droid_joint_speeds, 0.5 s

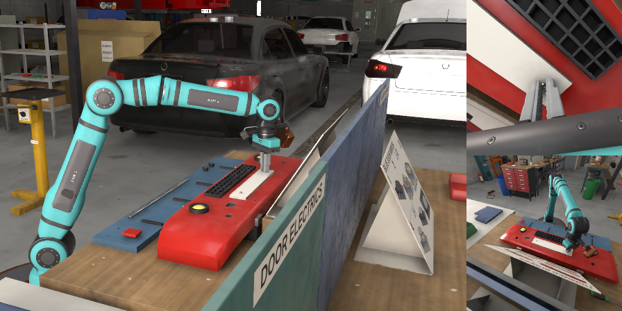R joints -34 17 82 0 81 -24, 698 427 85, 0 0 -100, -85 53 0, 8. Camera 1330 -1112 619, -43 86 -28, 89 45 2

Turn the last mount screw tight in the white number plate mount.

[0.00, 0.00, -0.01, 0.01, 0.01, 2.07, 1.00]
